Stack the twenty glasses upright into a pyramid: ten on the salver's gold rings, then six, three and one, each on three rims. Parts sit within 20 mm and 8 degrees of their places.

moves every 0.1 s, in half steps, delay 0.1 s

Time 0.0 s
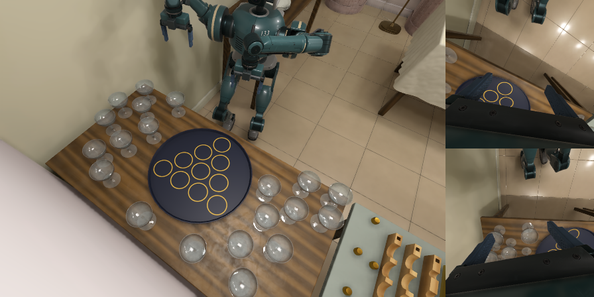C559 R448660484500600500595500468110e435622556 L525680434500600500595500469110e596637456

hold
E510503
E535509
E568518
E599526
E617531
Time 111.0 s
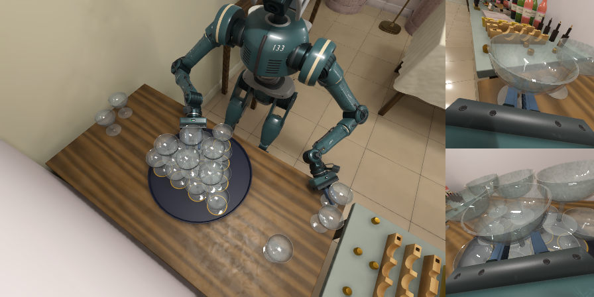C559 R470703368501538407400501499038e446699488 L621731321542537417411500455009e654696415

R500496512 L498488501500502500497
R500494526498500501500 L494474506500504500497
R497492543 L479464519500512500497
R492494553500502500500 L463460531500522500497
R477498560501510502500 L444464534500532500500
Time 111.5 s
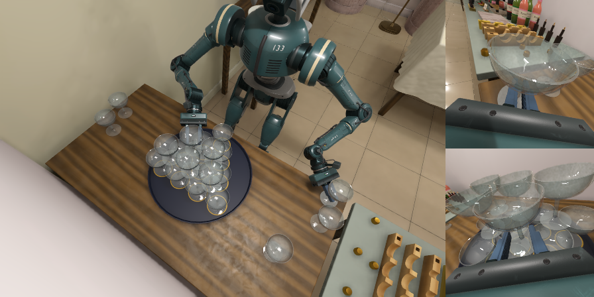C559 R470701374501537407400500499038e445699492 L618725324536537415408500461009e657693416

R464504562500516500500 L428470533500536500500
R454510558500520500500 L420476528500538500500
R448514555500522500500e509504561 L417478526500538500500
R444516553500524500500e512504559 L418480525500538500500
R443518552500524500500e513500556 L418482525498538501500
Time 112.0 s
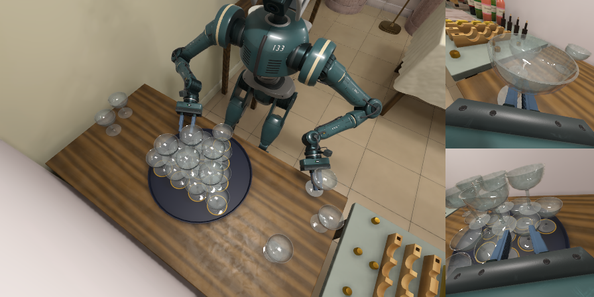C559 R459703390486537408401500516038e444698509 L599718332506537407400500494009e662685416

R443518552500524500500 L418484525500540500500
R446520552500526500500 L418484525500540500500
R444520553500526500500 L418484527500540500500
R443520552500526500500 L419484526500538500500
R443520552500526500500e520500542 L419484526500538500500
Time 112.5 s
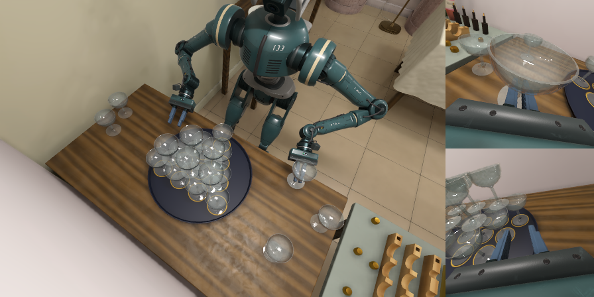C559 R443708405465537414407500538038e447697523 L577714339472537411405500530009e663680410

R445520550500526500500e523504540 L420486528500538500500
R443522552500526500500e521502536 L420486531500540500500
R443522552500526500500e522500534 L419484534500540500500
R444522553500526500500 L420482535500538500500
R444520553500526500500 L421480537500538500500
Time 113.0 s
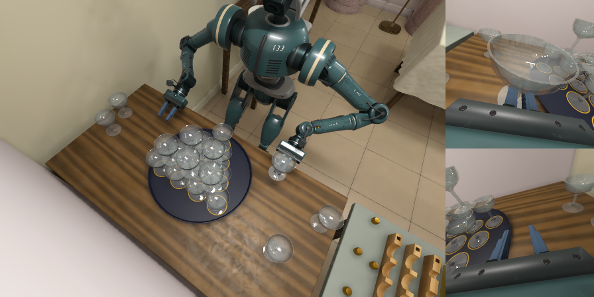C559 R428714419446537425419500558038e452696534 L555710347443537427421500561009e660678403

R444522553500526500500 L421478540500540500500
R443522552500526500500 L420474542500540500500
R443522552500526500500 L421468547501538502500
R444520553500526500500e523510514 L420464550501538502500
R444522553500526500500 L419460555500538500500
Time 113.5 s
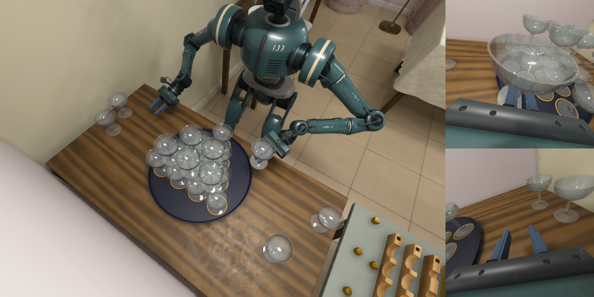C559 R413719433430537439435500576038e457696540 L534703359421537451448500585009e653679393

R444522553500526500500 L417460563500538500500
R445522550500524500500 L414466570500536500500e434522457
R443522549500524500500 L411472572500536500500e422530460
R437522543500524500500 L408480574500534500500
R437520536500522500500 L410488571500532500500
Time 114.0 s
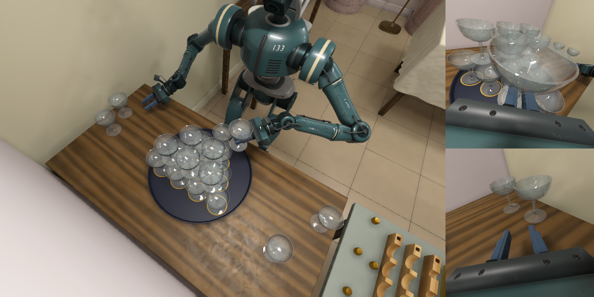C559 R398725447418537457454500589038e462698543 L510694377409537481479501598009e637684381

R445516522500514500500 L421500554500526500500
R457512507500508500500 L437508531501518502500
R470506498 L459512515503510501500
R485504495 L481512503502504499500
hold
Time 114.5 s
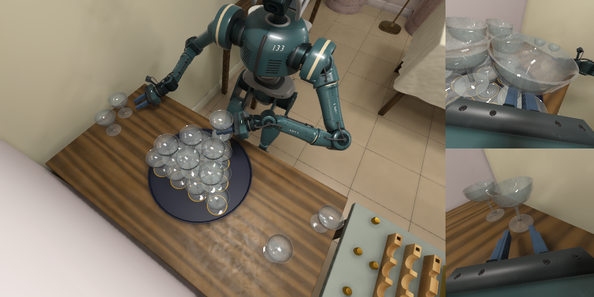C559 R386729450414537465463500593038e461700539 L493695387407537497497500600009e618689375

R500500500
hold
L499500498
hold
R494500499 L497500499
R468504487 L490510495
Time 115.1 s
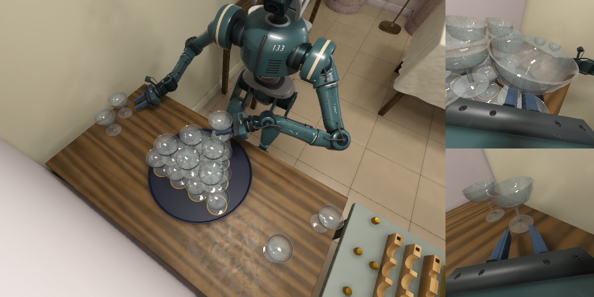C559 R386729450414537465463500593038e460700538 L493695387407537497497500600009e617689375

R438508478 L479520490e485494491
R422508472 L478526488e485488488
R428506473 L483524489e488494493
R451502479 L492518495501500502500
R475500490 L496512498
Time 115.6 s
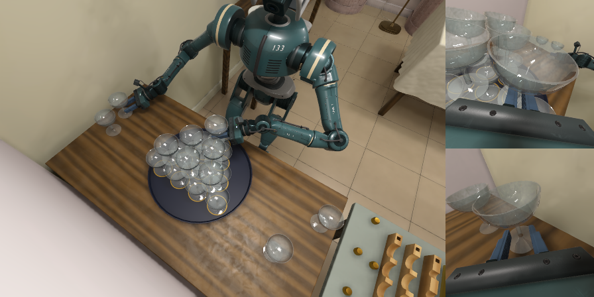C559 R371731445414537465463500593038e453700529 L489700384407537497497500600009e614688373

R491498497 L498506501
hold
hold
hold
R500502500500500500470 L500502500500500500529
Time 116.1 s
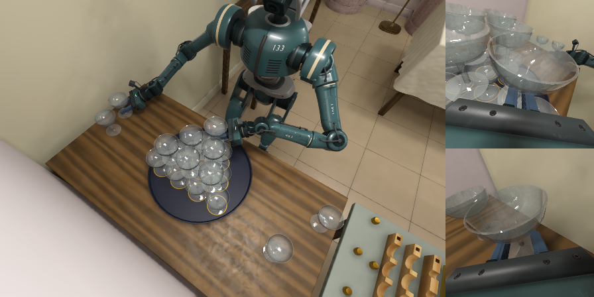C559 R367731443414537465462500593038e452700527 L488702384407537498497500600009e613688374

hold
R500500500
hold
hold
R500500500500500500497
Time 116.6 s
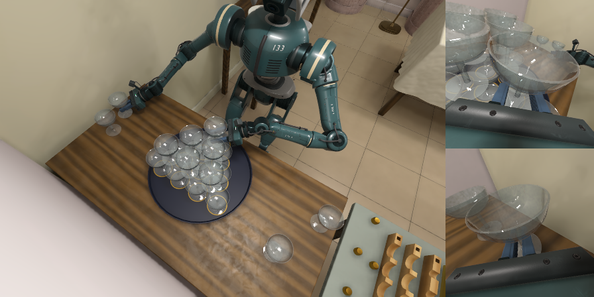C559 R367731443414537465462500593009e452700527 L488702384407537498497500600038e613689374

hold
R500500500500500500497
R500494500 L510498501
R502482499 L526494500
R513464491500496500500 L546492494499498498500
R529448479500492500500e490484511 L565492482499492498500
R546440465501486502500 L571494463500484500500
